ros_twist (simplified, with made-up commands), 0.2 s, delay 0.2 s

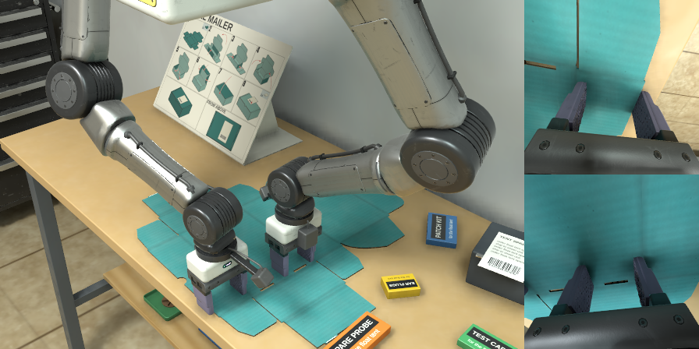R 170 -97 15, 0 0 -100, 100 1 0, 54. L 11 -88 14, 5 0 -100, -100 -1 -5, 61. Base. Camera -448 -766 773, 53 66 -53, 77 -63 0

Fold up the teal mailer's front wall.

right_twist: {linear: {x: 0.000, y: 0.000, z: 0.000}, angular: {x: 0.00, y: 0.00, z: 0.00}}
right_gripper: {position: 0.055}
left_twist: {linear: {x: 0.005, y: 0.000, z: 0.027}, angular: {x: 0.00, y: 0.00, z: 0.00}}
left_gripper: {position: 0.060}
cmd_vel: {linear: {x: 0.000, y: 0.000}, angular: {z: 0.00}}
